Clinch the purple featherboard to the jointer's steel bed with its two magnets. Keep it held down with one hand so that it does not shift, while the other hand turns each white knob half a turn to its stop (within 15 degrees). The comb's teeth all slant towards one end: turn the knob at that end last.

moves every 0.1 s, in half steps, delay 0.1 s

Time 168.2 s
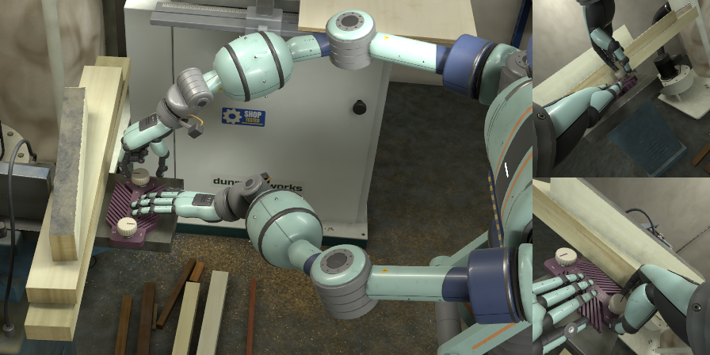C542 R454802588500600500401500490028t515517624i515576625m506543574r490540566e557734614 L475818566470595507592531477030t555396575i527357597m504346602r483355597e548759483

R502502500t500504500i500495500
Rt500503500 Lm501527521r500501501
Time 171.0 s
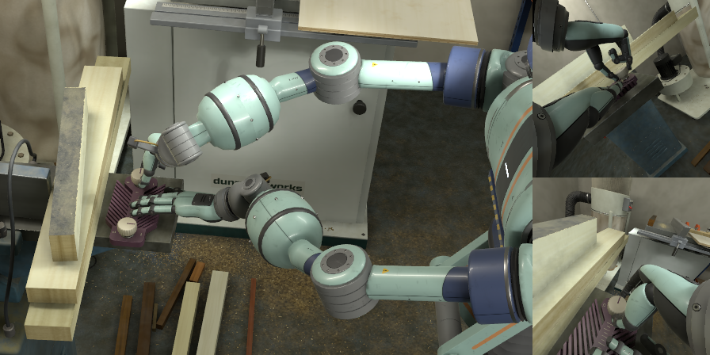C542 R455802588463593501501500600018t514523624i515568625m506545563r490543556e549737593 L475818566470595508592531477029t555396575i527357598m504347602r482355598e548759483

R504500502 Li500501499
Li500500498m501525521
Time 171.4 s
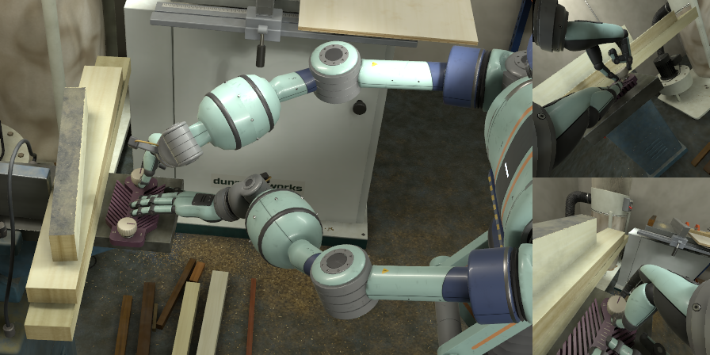C542 R455802588463593501501499600018t515523624i515568625m506545563r490543556e549737593 L475818566470595508592531477030t555396575i526357598m504347602r482355598e548759483

Li501498495m501525520
R504500502 Li501497494m501524520
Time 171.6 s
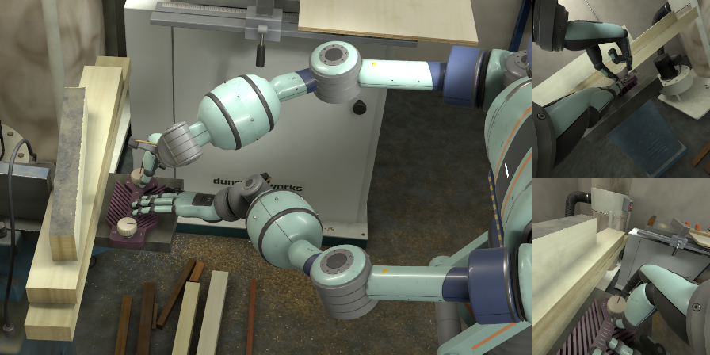C542 R455802588463593501501499600018t515523624i515568625m506545563r490543556e549737593 L475818566470595508592531477030t555396575i527356597m504346602r482355597e548759483

Li500497495r501502502
Li500501501m501525521
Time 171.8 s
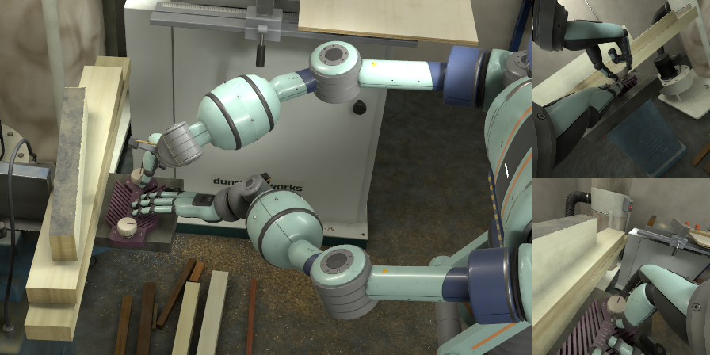C542 R455802588463593501501499600018t516523624i515568625m506545563r490543556e549737593 L475818566470595507592531477031t555396575i527355593m504346601r482355597e548759483

hold
R502500502t503512498i501491498 Li500503505r500502503
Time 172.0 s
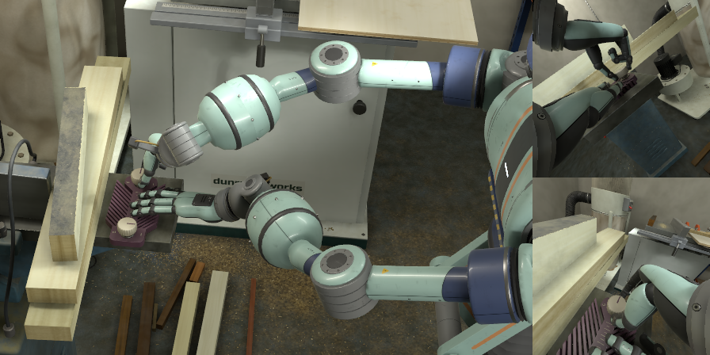C542 R455802588463593501500499600018t516523624i515568625m506545563r490543556e549737593 L475818566470595507592531477031t555396575i527354593m505346601r483355597e548759483

R498500504500496500500t500502500i500498500 Lm501525520
R496500506500494500500t500499500i500501500
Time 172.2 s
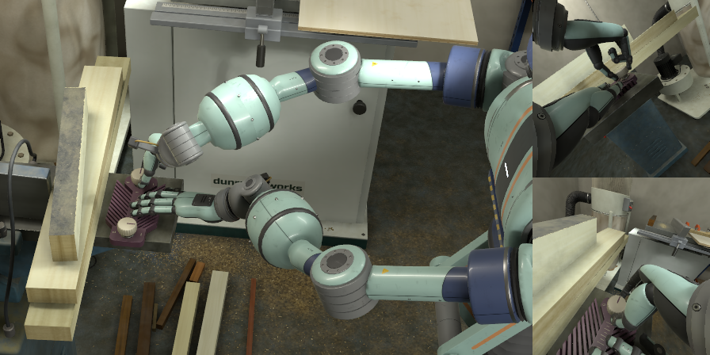C542 R455802588463593501500499600019t515523624i515568625m506545563r490543556e549737593 L475818566470595507592531477031t555396575i527356596m505346601r483355597e549759483

R496500504498492498500 Lm500525520
R498502504498492498500t502500500i501501500 Li499501501m500526521r500502502
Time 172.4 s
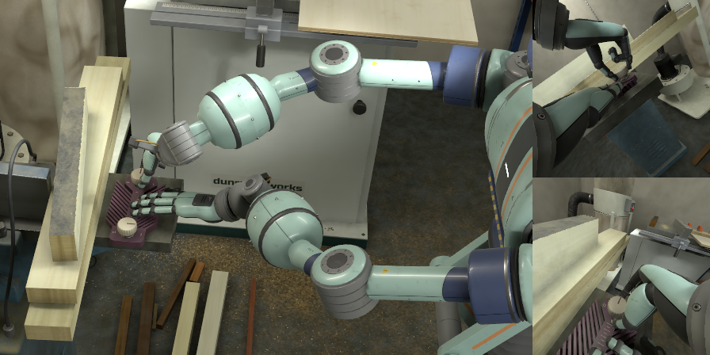C542 R454802588463593500497499600022t514520625i515569625m506545563r490543556e549737594 L475818566470595507592531477031t555396575i527356596m505346601r483355597e549759483

R502502502500490498500i500501500
R502502502502476494500t502498500i500504500
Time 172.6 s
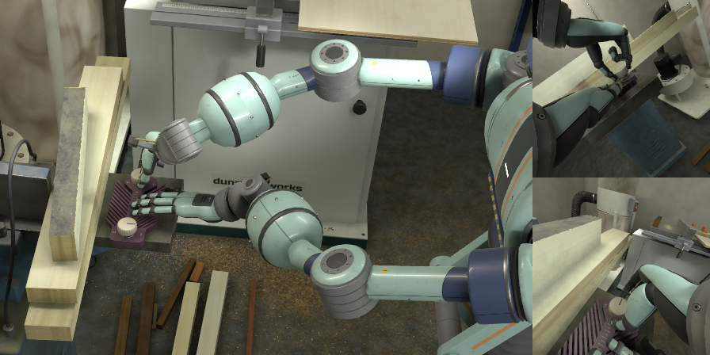C542 R454802588464593498494500600023t514519625i516570625m506545563r490543556e550736595 L475818566470595507592531477030t555396575i527356596m504346601r482355597e549759483

R500500504503450488500t501495499i499507500m500499505r500498504 Li500501501
R498500506505428484500i500506500m500499506r500499505 Lr500502503
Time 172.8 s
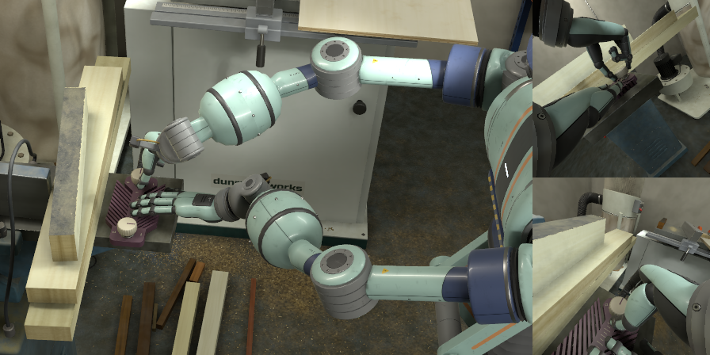C542 R454802588467594495482499598025t516519625i515572625m506545563r490543556e551735600 L475818566470595507592531477030t555396575i527356596m504346601r482355597e549759483

R498500504509412481500t500498500i500504500m500500506r500499505 Lm501527521
R498500502511408483500t499500500m500500506r500499506 Li500502502r500502502
